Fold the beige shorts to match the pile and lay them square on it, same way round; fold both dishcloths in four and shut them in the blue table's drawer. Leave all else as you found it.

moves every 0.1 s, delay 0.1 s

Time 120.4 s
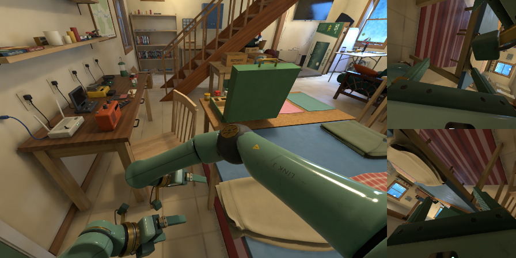C535 R503627337574559532433568529100e525560312 L488634300571559540559420512100e402608223 E480534

R501507499491489489500e489507493 L518505498501500494500
R501508500491489489500e489508492 L517505498502500494500
R500507500490489489500e493511493 L516504498502501494500
R501508499490489489500 L516505499501501494500
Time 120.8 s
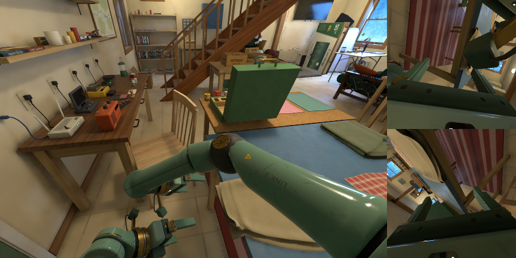C535 R503631337578551536443582507100e521564309 L496636300576551540552415510100e407611222 E480534

R502509499492490490500 L517505500501500494500
R503510499493492492500e496509495 L521505500501500495500
R507515499496495495500e500510496 L530507500
R512520499 L537509501
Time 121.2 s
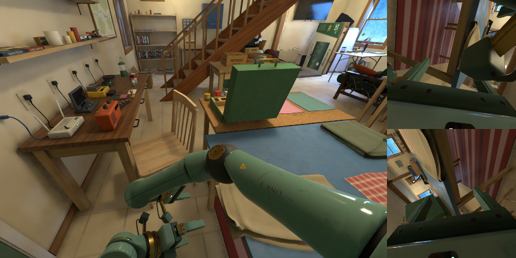C535 R505636337579545541454588492100e520569307 L506639300580545540546412509100e415615223 E480534

R514519500 L533509501
R513514499500500501500 L524506501
R508507499 L512502501
hold
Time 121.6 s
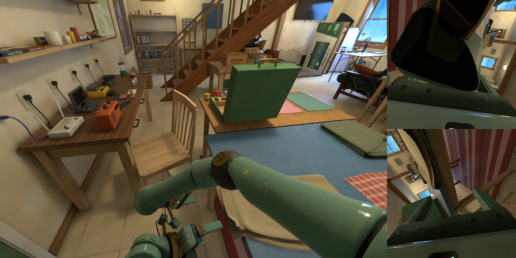C535 R510642336579545541454588492100e524574307 L517642300579545540546412509100e424618224 E480534

hold
hold
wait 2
R505498500 L505498501
R512496500 L511495503
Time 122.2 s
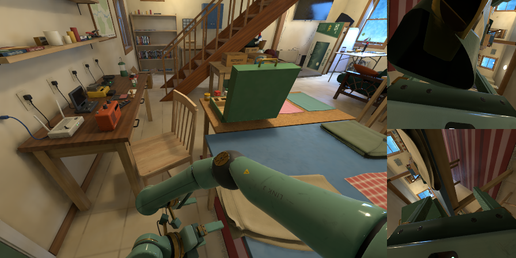C535 R510642336579545541454588492100e525573308 L517642300579545540546412509100e425618225 E480534

R520494501 L519493505
R525493501 L524493506
R527493503 L526494506
R527495504 L526494505
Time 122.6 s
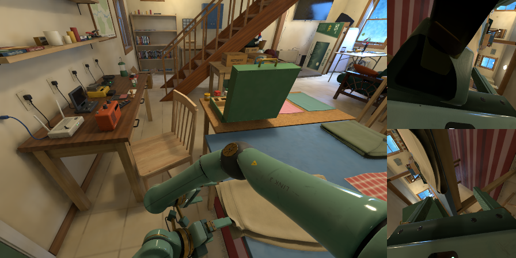C535 R519640337579546541453588492100e533568314 L526640303579545540546412509100e433619228 E480534

R527496504 L526496505
R525497504 L525497504
R521498503 L521497503501500500500
R515499502 L515498502
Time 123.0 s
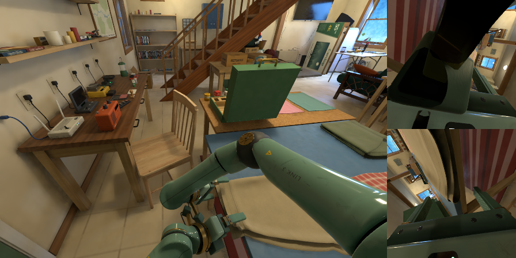C535 R530638339579546541453588492100e543565317 L537638305580545540546412509100e443618232 E480534

R507499501 L507499501
R502499500
hold
L500500499
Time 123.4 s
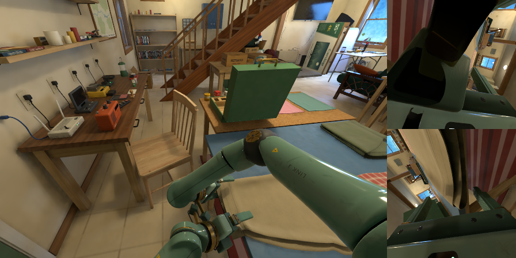C535 R533638340579545541454588492100e544565317 L540638305580545541546412508100e445618232 E480534

R500500500500500500460 L500500499500500500460
R500500500500500500460 L500500500500500500460
R500499499500500500460 L500500500500500500460
R500499499500500500460 L500499500500500500460
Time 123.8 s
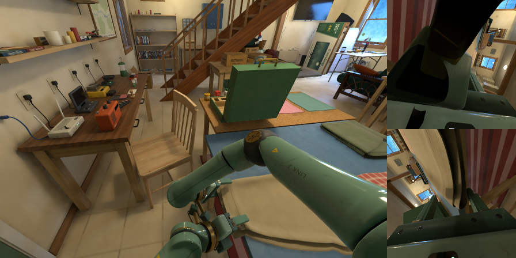C535 R533638340579545541454588492060e544565317 L540638305580545541546412508058e445618232 E480534

R500499500500500500460 L500499499500500500460
R500500500500500500460 L500499499500500500473
R500500499500500500460
L500500500
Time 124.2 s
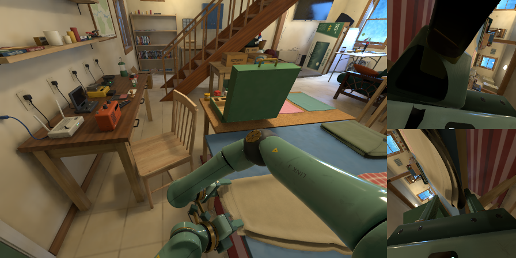C535 R533638339579546541454588492051e544565317 L540638305580545540546412508005e445618232 E480534

R500499500500500500460
R500499500500500500490
R500499500500500500494
R500500500500500500494
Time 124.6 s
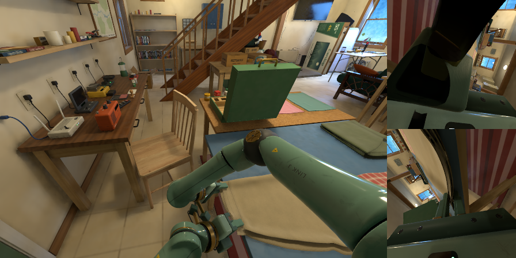C535 R533638340579546541454588492006e544565317 L540638305580545540546412508005e445618232 E480534

hold
hold
R500499499
R500499499500500500490
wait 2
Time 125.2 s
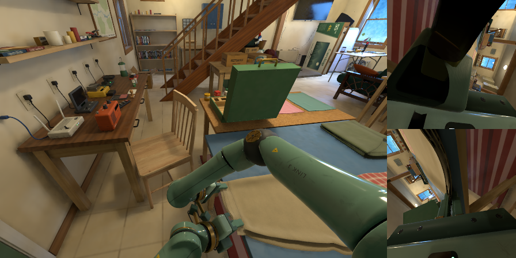C535 R533638340579546541454588491005e544565317 L540638305580545540546412508005e445618232 E480534

hold
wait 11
R500494500500500502500 L500494499500500502500
R499486500500500504500 L499487499499500505500
R498478499499500506500 L498478499499500507500
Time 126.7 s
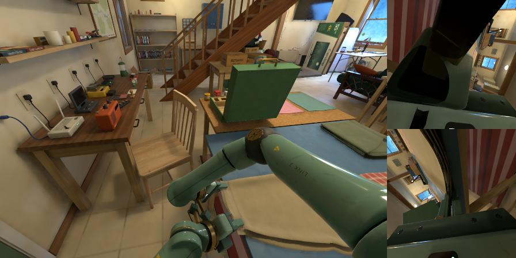C535 R533635340577548541451587491005e546562318 L539635305578548540549413509005e445618232 E480534

R497473499498500507500e515478506 L497473499499500507500
R496471499498501509500e518477505 L496471499498500509500
R496471499498501510500e519477504 L496471499498500511500
R495471499499500510500 L495471499498500511500
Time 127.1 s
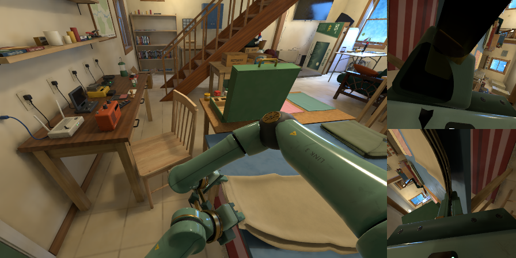C535 R531623339570560539439579489005e554552321 L538623305571559539560421511005e448615238 E480534

R495471499499500509500 L495472499498500510500
R495471499498500509500 L495471499498500509500
R494471498498500509500 L494470498498500510500
R494470498498500510500 L494470498498500511500
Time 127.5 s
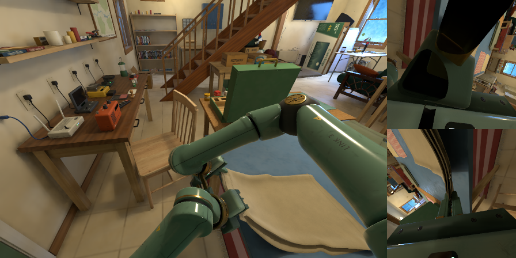C535 R529610339560570538429569487005e562542321 L535610304561570537571431513005e452609247 E480534

R493471498498501510500 L493471499498500511500e506476528
R493471498498501511500 L493471498498500511500e496467536
R492471498498500511500 L492471498498501511500e489459540
R491471498498500510500 L491471498498501511500e487452540
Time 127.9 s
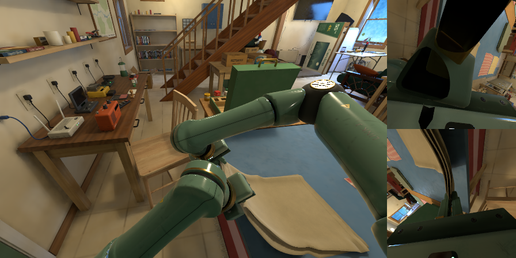C535 R526597338548580535418555485005e569535320 L532597304549580535581444515005e451596262 E480534

R490471498498500510500 L490472498498500511500e491452533
R490470498498500510500 L489471498497500511500e494452527
R491471498498500510500 L490472497497500510500e493449524
R492477498499500508500 L492477498498500508500e494457517
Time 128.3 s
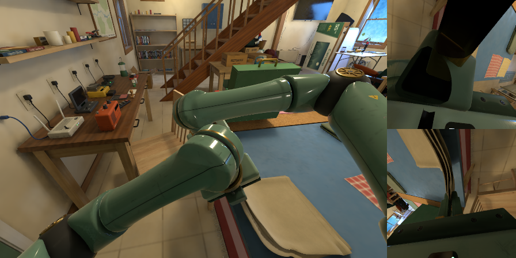C535 R522585337535588533411542484005e574529318 L528585303536587533589458516005e447574274 E480534

R494484498499500505500 L494483499499500505500
R497491499 L497491499499500503500
R499497500500500501500
hold
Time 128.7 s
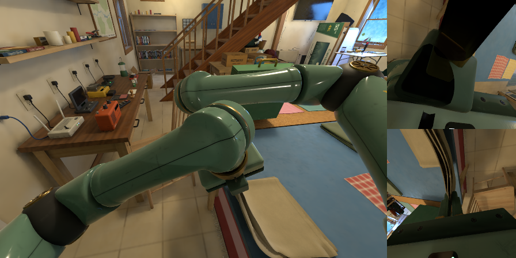C535 R520580337531589532409538483005e575527317 L526580303531590532591463517005e446566277 E480534

hold
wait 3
R500499499 L500499499
R500496499 L500496499e496490501
R500492499e500491497 L500492499e490476502
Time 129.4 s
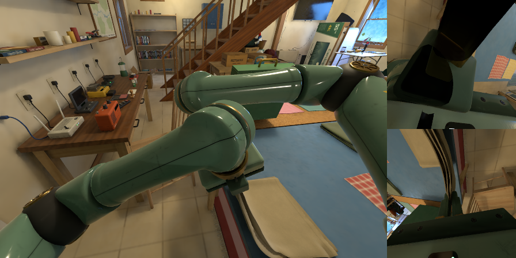C535 R520580337531589532409538483005e575527317 L526580303531590532591462517005e446565277 E480534

R500487498e500484495 L500487499e489466501
R500482498501500501500e500479494 L500483498e490462499
R500478499e500475493 L499479498e491460497
R500474499e499473493 L499475499e493458496
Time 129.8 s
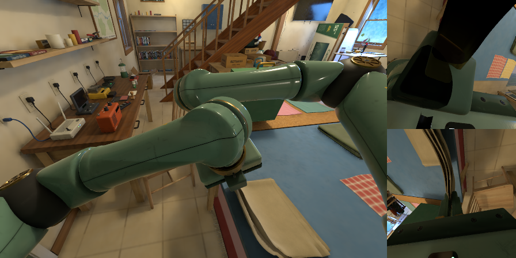C535 R519579340531589533409537484005e574524317 L525579305531590532591462517005e441555280 E480534

R499474499e499474493 L500474499e495460495
R500476499e499476494 L500476499e497464495
R500480499e499479495 L500479499e498470495
R500481499e499480495 L500480500e498473495
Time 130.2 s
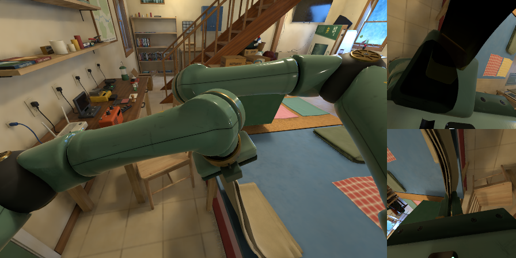C535 R518578343531589533409537483005e573523318 L524578309531590532591462517005e438549281 E480534

R500481500e499481496 L499481500e498474495
R500480500e499480496 L499480499e498473495
R500480499e499480496 L500480499e499473495
R500479499e499480496 L500479499e499473495
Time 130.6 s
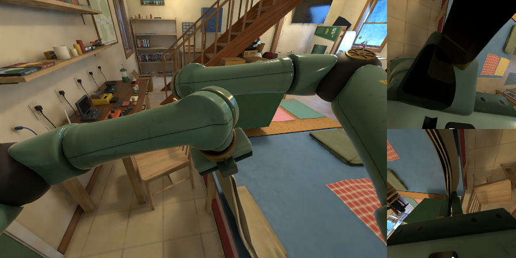C535 R517578346531589533409537483005e571523318 L523578311531590532591462517005e436545281 E480534

R500480499e499480496 L500480499e499474495
R500480499e499479496 L500479499e499473495
R500479500e499479496 L500478500e499472495
R500478500e499479496 L500478500e499472495
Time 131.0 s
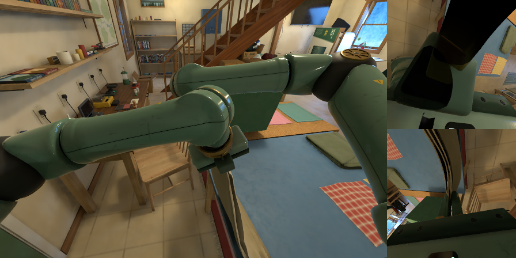C535 R516579348531589533409537483005e570523319 L522579314531589532591462517005e435543282 E480534

R500479499e499480497 L500479499e499473496
R500480499e499480497 L499480499e499474496
R499480499e499480497 L499480499e499475496
R499480500e498480497 L500480500e500475496
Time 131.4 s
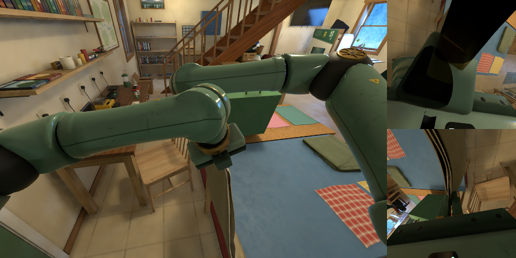C535 R515579350531589533409537483005e569522320 L521579316531590532591462517005e434540282 E480534

R500481500e499482498 L500481500e500476497
R500480500e499481498 L500480499e500475497
R500480499e499480498 L500480499e500474497
R500482499e499481498 L500482499e500474497
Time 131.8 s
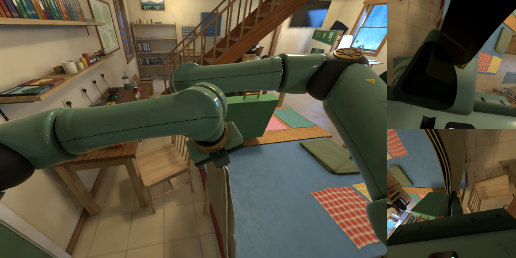C535 R514579352531589533409537483005e568523320 L521579318531589532591462517005e434538282 E480534

R500486499e499484499 L499485500e499477497
R500490500e499488500 L500489500e499481498
Le501489499
hold
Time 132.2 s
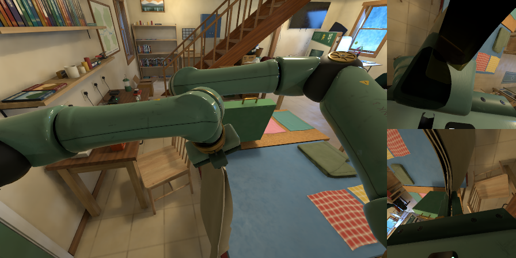C535 R514582353531589533409537483005e568524321 L520582319531589532591462517005e433537282 E480534

hold
hold
hold
R500498499
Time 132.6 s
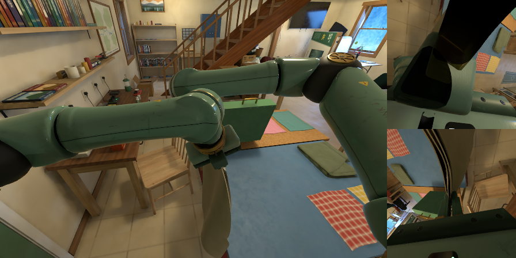C535 R514582353531589533409537483005e568524321 L520582319531590532591462517005e434537282 E480534

hold
hold
R500499499499500500500
hold
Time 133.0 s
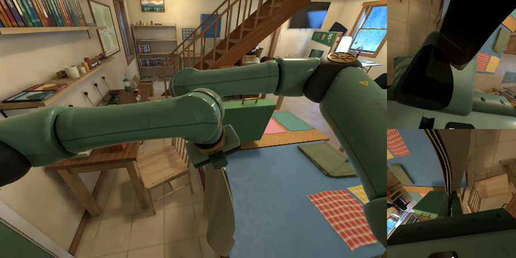C535 R514582353531590532409537483005e568524321 L520582319531589532591462517005e433537282 E480534

hold
hold
hold
hold
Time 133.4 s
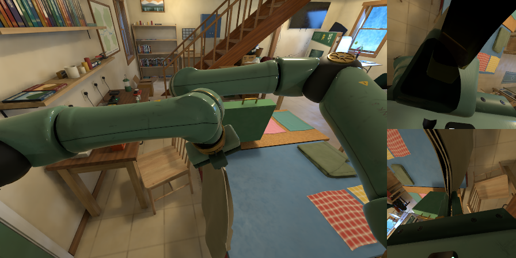C535 R514582353531590532409537483005e568524321 L520582319531589532591462517005e433537282 E480534

hold
hold
hold
hold
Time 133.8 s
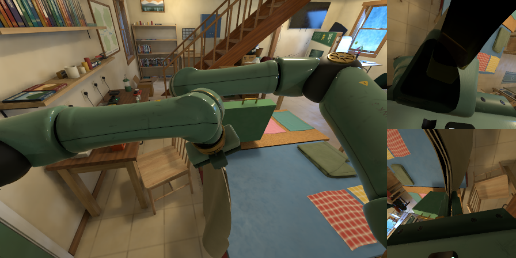C535 R514582353531590532409537483005e568524321 L520582319531589532591462517005e433537282 E480534

hold
hold
hold
hold
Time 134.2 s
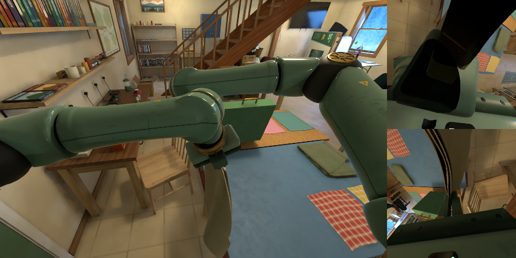C535 R514582353531590532409537483005e568524321 L520582319531589532591462517005e433537282 E480534

hold
hold
hold
hold
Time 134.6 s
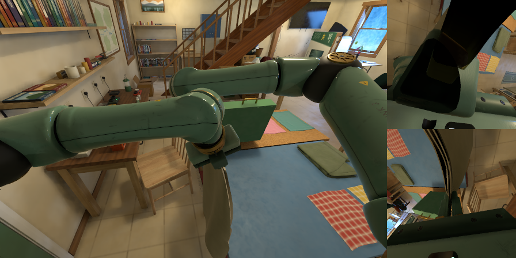C535 R514582353531590532409537483005e568524321 L520582319531589532591462517005e433537282 E480534

hold
hold
hold
hold
